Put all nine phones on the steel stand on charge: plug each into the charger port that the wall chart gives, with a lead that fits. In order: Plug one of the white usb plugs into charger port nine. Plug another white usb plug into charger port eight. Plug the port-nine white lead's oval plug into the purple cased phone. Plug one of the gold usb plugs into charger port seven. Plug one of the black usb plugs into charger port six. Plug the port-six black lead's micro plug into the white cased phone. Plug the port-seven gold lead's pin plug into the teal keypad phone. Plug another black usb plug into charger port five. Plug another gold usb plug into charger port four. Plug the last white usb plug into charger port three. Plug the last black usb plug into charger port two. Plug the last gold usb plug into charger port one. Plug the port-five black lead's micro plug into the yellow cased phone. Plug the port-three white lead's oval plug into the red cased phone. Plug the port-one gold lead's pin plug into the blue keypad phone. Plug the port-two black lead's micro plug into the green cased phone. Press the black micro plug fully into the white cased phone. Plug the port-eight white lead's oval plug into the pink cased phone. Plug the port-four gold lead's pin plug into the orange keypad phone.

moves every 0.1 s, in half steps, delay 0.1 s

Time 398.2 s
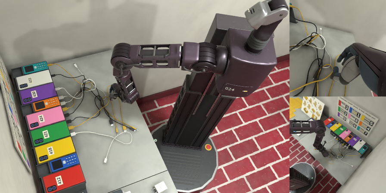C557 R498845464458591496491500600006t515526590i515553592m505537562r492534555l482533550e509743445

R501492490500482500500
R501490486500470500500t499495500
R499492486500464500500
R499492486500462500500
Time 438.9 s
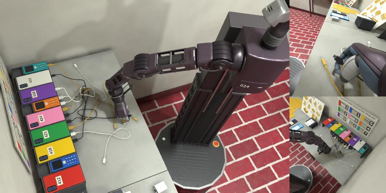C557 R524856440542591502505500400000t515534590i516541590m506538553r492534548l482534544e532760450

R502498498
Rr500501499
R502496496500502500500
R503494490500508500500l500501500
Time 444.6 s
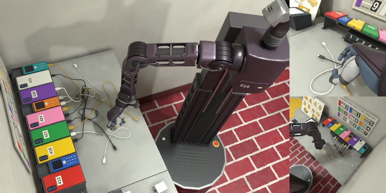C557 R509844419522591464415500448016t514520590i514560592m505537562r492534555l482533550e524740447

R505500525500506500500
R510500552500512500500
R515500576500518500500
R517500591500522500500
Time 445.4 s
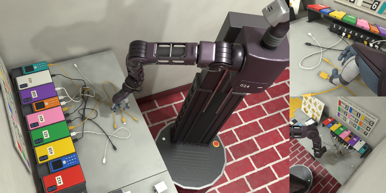C557 R513844443515591460406500465016t514520590i514560592m505537562r492534555l482533550e526743451

R505500521
R503500506500500500500
hold
hold
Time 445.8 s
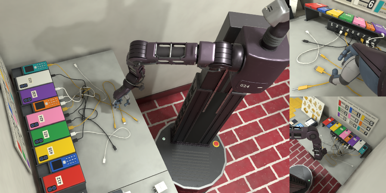C557 R513844447515591460406500465016t514520590i514560592m505537562r492534555l482533550e526744453

hold
hold
R508508483500502502500i500499499e501510492
R514520468499502504500t500504499i500496498m500500499r500500499
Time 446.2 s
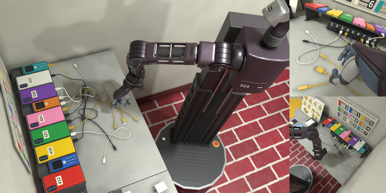C557 R513845447515591460406500465016t514520590i514560592m505537562r492534555l482533550e526744453

R517536460499502504500t500501500i500499500m500499500r499500500
R517550462497502506500t500505499i501496499m500500499r500500499
R514554471t500499501i500501501m500500501r500500501
R508548485499502504500t500503499i501496499m500500499r500500499
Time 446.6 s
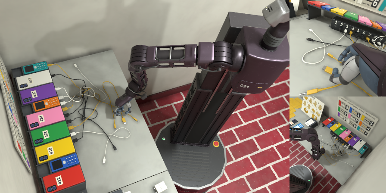C557 R516853439511590459406497467011t514523590i515556591m505536562r492534555l482533550e528750452

R503536492t500499501i500501501m500500501r500500501
R502528496
R502520496t500498501i499502501
R502512498
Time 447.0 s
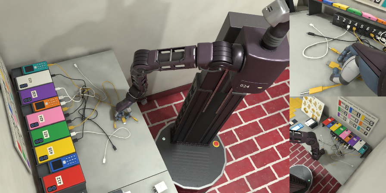C557 R517861438510590458406495467011t514523590i515557591m505536562r492534556l482533550e532758454

hold
R502502500
hold
Rt499500500
hold
Rt499505500i500495500
hold
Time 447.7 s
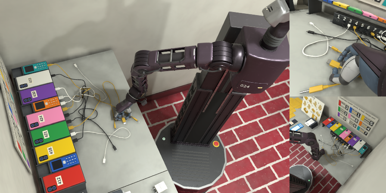C557 R517862438510590459406496467012t515522590i514557592m505536563r492534556l482533550e532760454

Ri500495500
Ri501495500
Rt500500501i501495500
Rt500500499i501497498m500500499r500500499
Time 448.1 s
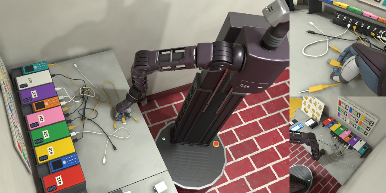C557 R517862438510590459406496467005t515526590i515552592m505536563r492534556l482533550e533760454

Rt500504498i501494496m500500497r500500498l500501498
Rt500508496i501492494r500500497l501500498
R502496498t500505498i501495497m500500497
R502488498t500504499i501496499m500500497r500500498l501500498
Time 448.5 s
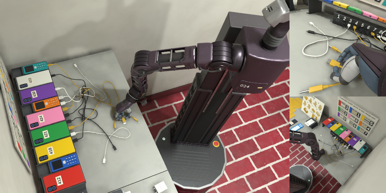C557 R517862438510590459406496467005t515526590i515551591m505536560r492534554l482533548e533760454

R500476498500500498500r500500498
R500468498m500500497r500500498l500500498
R502456498502498496500r500500498l500500498
R502446498
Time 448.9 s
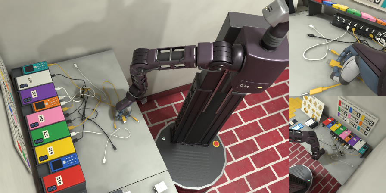C557 R517857438511590459405497468005t515526590i516551592m505537557r492533551l483533546e530756453

R500440498501498496500m500500498r500500498l500501498
R502444498501498496500t500506498i500494497
R502456498i501493497m500500498r500501498
R502478498500498498500t501508497i501493496m500501498l500501499
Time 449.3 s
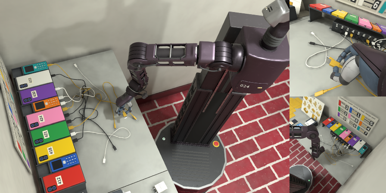C557 R517845438514591460406499466005t515526590i515550592m505537554r492533549l482534544e526745451

Rt501507497i501494497
Rt501504498i501496498r499501499
hold
hold
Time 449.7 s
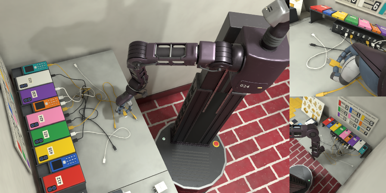C557 R517844438515591460406500466005t515526590i515550592m505538553r492535548l482535543e525742450

R502500500500508498500r500501500
R504500502502518496500
R505498505504528497500
R505498507505534495500
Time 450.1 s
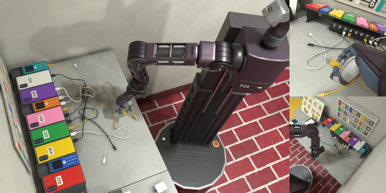C557 R517844439513591460404502473005t515526590i515550592m505538553r492535548l482535543e525742450

R505498509505536495500
R505500507505536495500
R505500507505536495500
R505500507505536495500
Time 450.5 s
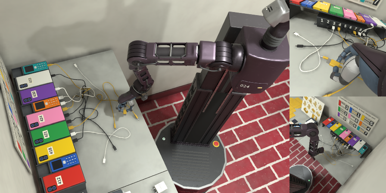C557 R517844441506592460400506499005t515526590i515550592m505538553r492536548l482535543e525740449

R507500509504536497500
R507500507506536497500
R505500507506538499500
R505500507506538499500
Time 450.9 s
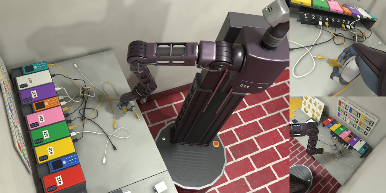C557 R518844443499593463404509526005t515526590i515550592m505538553r492536548l482535543e524740448

R507500509506536501500
R507500509504536502500
R507502509504536502500
R507502507504536502500
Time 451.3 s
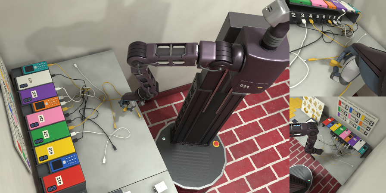C557 R519844445489594467414507550005t515526590i515550592m505538553r492536548l482535543e524740447

R505502507503538504500
R505500509503538504500
R505500509501536504500
R505502507501536506500
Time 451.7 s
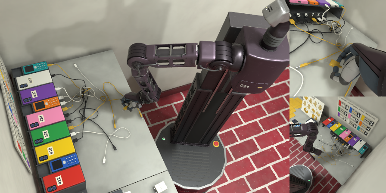C557 R519845447479594474430504571005t515526590i515550592m505538553r492536548l482535543e525742447

R507502509501536508500
R507502507501536508500
R507502507499536508500
R507502509499536508500
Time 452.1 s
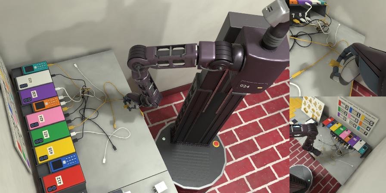C557 R520845449468593481451501587005t515526590i515550592m505538553r492536548l482535543e525744446

R505502509499532506500
R505502505499528506500
R504502502499522504500
R504500502499514504500
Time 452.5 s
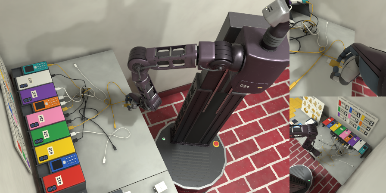C557 R520846451460591488471500596005t515526590i515550592m505538553r492536548l482535543e526746446

R502500502500508502500
hold
hold
R502498498
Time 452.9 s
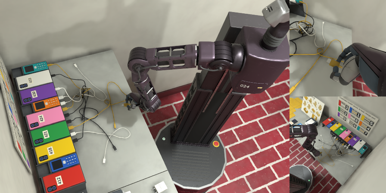C557 R520846452459590490476500597005t515526590i515550592m505538553r492536548l482535543e526747446

hold
hold
hold
B500496506
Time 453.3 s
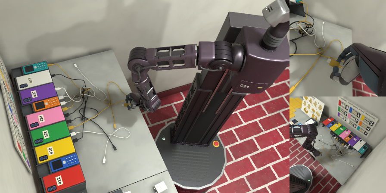C557 R520846452459591490476500597005t515526590i515550592m505538553r492536548l482535543e526747446

B501487518
B503475532
B504465544
B505458554
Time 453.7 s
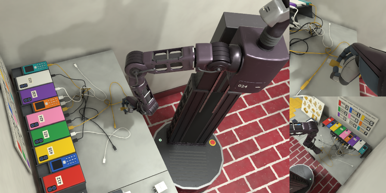C557 R514846443459590487469500595005t515526590i515550592m505538553r492536548l482535543e521747439

B506453562
B507451565
B507450566
B506454561
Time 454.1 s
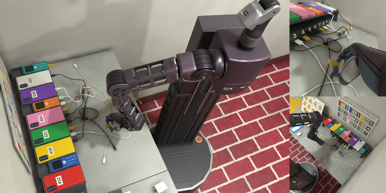C557 R497846417463591480452500588005t515526590i515550592m505538553r492536548l482535543e506747416

B506458555
B505466545
B503475533
B501487518
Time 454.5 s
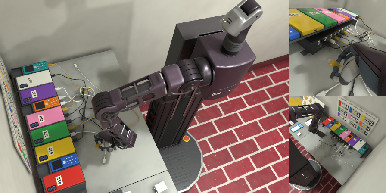C557 R488846393466591475439500579005t515526590i515550592m505538553r492536548l482535543e497747392

hold
hold
hold
hold
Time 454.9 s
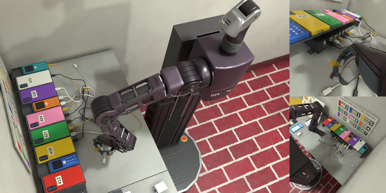C557 R488846390467590474438500578005t515526590i515550592m505538553r492536548l482535543e496747387

hold
hold
hold
hold
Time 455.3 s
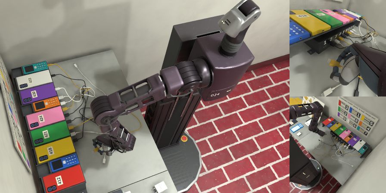C557 R488846390467591474438500578005t515526590i515550592m505538553r492536548l482535543e496747387

hold
hold
hold
hold
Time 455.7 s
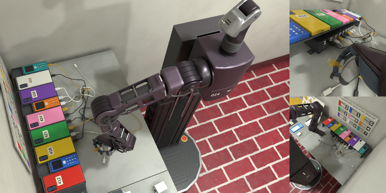C557 R488846390467591474438500578005t515526590i515550592m505538553r492536548l482535543e496747387

hold
hold
hold
hold
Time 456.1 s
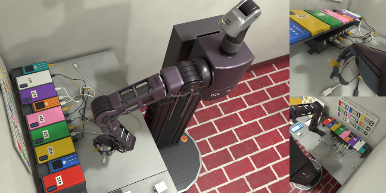C557 R488846390467591474438500578005t515526590i515550592m505538553r492536548l482535543e496747387

hold
hold
hold
hold
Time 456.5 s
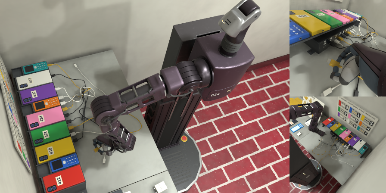C557 R488846390467591474438500578005t515526590i515550592m505538553r492536548l482535543e496747387

hold
hold
hold
hold
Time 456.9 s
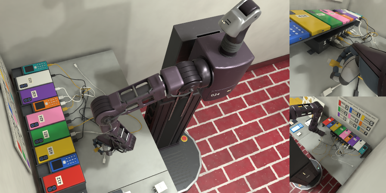C557 R488846390467591474438500578005t515526590i515550592m505538553r492536548l482535543e496747387

hold
hold
hold
hold
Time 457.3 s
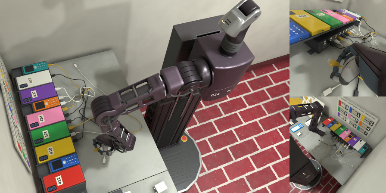C557 R488846390467591474438500578005t515526590i515550592m505538553r492536548l482535543e496747387

hold
hold
R490508508500504500500
R479518518503510499500
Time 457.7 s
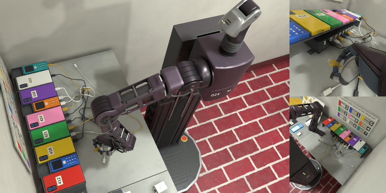C557 R488846390467591474438500578005t515526590i515550592m505538553r492536548l482535543e496747387

R467526527503516499500
R459530528503522499500
R451530526504526498500t501505499
R449528522504526498500t502506498i501495497
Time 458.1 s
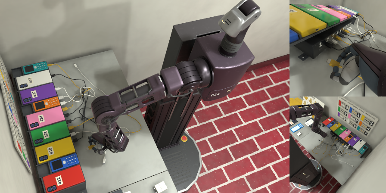C557 R480852396464591480448499586005t515526590i515550592m505538553r492536548l482535543e496749388

R453520511504522498500t502507498i501494497r500501499
R461512502503516499500t501508497i501493496
R474504496503510499500t501509496i501492496
R484500495t500505498i500495498
